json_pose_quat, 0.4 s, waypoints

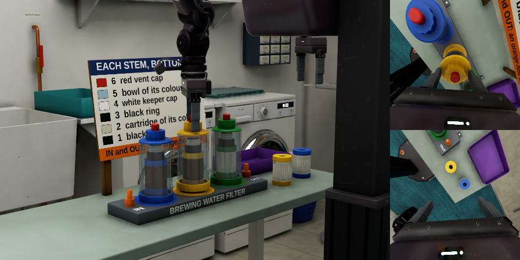R 335 -400 1086, 0 0 -100, 88 -47 0, 110. L 412 -9 986, 0 0 -100, 83 -56 0, 66. Base. Camera -693 1011 1218, 72 -67 -16, -68 -73 0
{"right": {"position": [0.335, -0.400, 1.086], "rotation": [0.000, -0.857, -0.516, 0.001], "gripper": 0.110}, "left": {"position": [0.412, -0.009, 0.986], "rotation": [0.000, -0.884, -0.467, -0.001], "gripper": 0.066}, "base": [0.000, 0.000, 0.000]}

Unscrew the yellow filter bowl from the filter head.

{"right": {"position": [0.336, -0.400, 1.086]}, "left": {"position": [0.412, -0.010, 0.985], "rotation": [0.000, -0.883, -0.470, -0.001], "gripper": 0.026}}
